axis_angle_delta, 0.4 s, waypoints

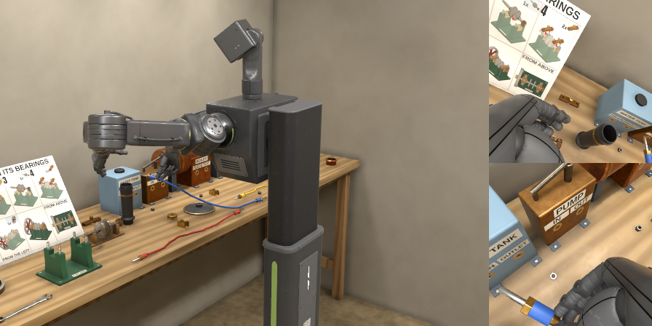R 518 -61 154, 14 65 -75, 29 -75 -60, 4, tips 13 27 105, 20 43 105, 7 43 106, -8 36 47, -18 35 42. L 465 205 291, 3 -89 -46, -75 -32 58, 81, tips 13 10 103, 18 -89 104, 3 -90 105, -11 -90 102, -24 -88 86. Base. Camera -976 1504 838, 55 -78 -28, -82 -58 1

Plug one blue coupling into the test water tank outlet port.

right position: 3.1 0.0 -4.5; rotation: 0.34 0.59 -0.74 18.5; gripper: 0.0; thumb: 0.1 2.2 -0.8; index: -0.3 -0.9 -0.4; middle: -0.3 -1.0 -0.6; ring: 0.0 0.0 0.0; little: 0.0 0.0 0.0
left position: 0.0 -0.1 0.0; rotation: 0.92 -0.14 -0.37 0.1
base: 0.0 0.0 0.0
